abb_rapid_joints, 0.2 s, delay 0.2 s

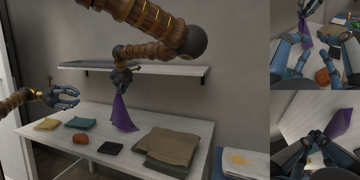R joints 46 66 -104 113 39 -61 -109, 704 -51 266, 48 30 -83, -86 -1 -50, 1, tips 0 -7 182, 9 1 183, 3 13 182, -12 0 181. L joints 33 -18 -4 113 82 -90 50, 506 142 249, 49 -86 -13, -57 -43 70, 44, tips 0 32 179, 32 0 179, 0 -32 179, -32 0 179. Torso joints 542. Base. Camera -216 -629 545, 85 45 -25, 46 -89 -3
T_ROB_R: MoveAbsJ [46.5,66.4,-104.1,112.6,39.4,-60.8,-108.6], vmax, fine, tool0;
T_ROB_R: g_MoveTo 0.6;
T_ROB_R: Set_thumb [0.0,-7.3,182.4];
T_ROB_R: Set_index [9.5,1.2,183.3];
T_ROB_R: Set_middle [3.4,12.8,182.4];
T_ROB_R: Set_ring [-12.1,0.4,181.1];
T_ROB_L: MoveAbsJ [32.5,-17.6,-4.0,112.5,81.6,-90.0,49.9], vmax, fine, tool0;
T_ROB_L: g_MoveTo 43.8;
T_ROB_L: Set_thumb [0.0,31.8,178.7];
T_ROB_L: Set_index [31.7,-0.1,179.0];
T_ROB_L: Set_middle [0.0,-31.6,179.1];
T_ROB_L: Set_ring [-31.7,0.2,179.0];
Set_torso [542.4];
Set_base [0.0,0.0,0.0];

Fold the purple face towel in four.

T_ROB_R: MoveAbsJ [48.0,67.1,-99.9,117.4,47.1,-65.6,-103.4], vmax, fine, tool0;
T_ROB_R: g_MoveTo 0.0;
T_ROB_R: Set_thumb [0.0,16.3,169.9];
T_ROB_R: Set_index [-22.8,0.4,164.2];
T_ROB_R: Set_middle [-0.2,-17.9,162.3];
T_ROB_R: Set_ring [16.4,0.1,162.7];
T_ROB_L: g_MoveTo 44.3;
T_ROB_L: Set_thumb [0.0,31.3,178.5];
T_ROB_L: Set_index [32.1,0.0,179.1];
T_ROB_L: Set_middle [0.0,-32.0,179.3];
T_ROB_L: Set_ring [-32.0,0.2,179.2];
Set_base [0.0,-0.2,0.0];
